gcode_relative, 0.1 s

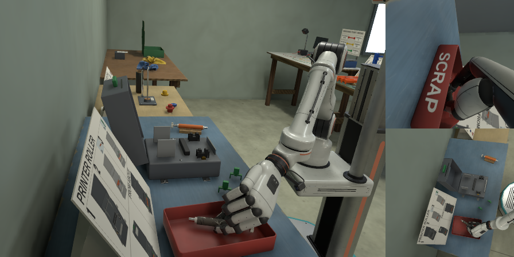R 585 557 23, 74 -15 -65, 19 98 -1, 2, tips 22 51 176, 23 83 178, 9 64 89, -14 61 79, -31 60 72. Camera 756 1184 527, -12 -92 -37, -99 10 7

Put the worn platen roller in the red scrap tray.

G91 G1 X0.0 Y0.0 Z0.0 A0.0 B0.0 C0.0 S2.1
M100 (thumb) -0.5 -3.8 1.0
M100 (index) -0.4 3.5 1.0
